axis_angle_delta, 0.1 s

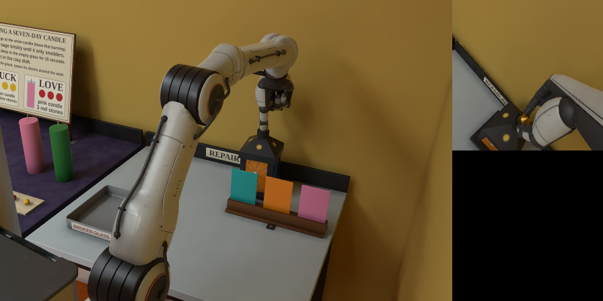R 790 102 1096, -1 -1 -100, 91 41 -1, 10, tips 23 45 176, 22 88 178, 10 64 89, -14 61 80, -31 59 72. Base. Camera -410 -451 1667, 77 44 -45, 51 -86 4

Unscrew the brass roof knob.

position: 0.0 -0.1 0.1; rotation: 0.05 0.01 1.00 14.0; gripper: 0.0; thumb: 0.0 1.4 -0.4; index: 0.2 -1.5 -0.4; middle: 0.0 0.0 0.0; ring: 0.0 0.0 0.0; little: 0.1 0.0 0.0
base: 0.0 0.0 0.0
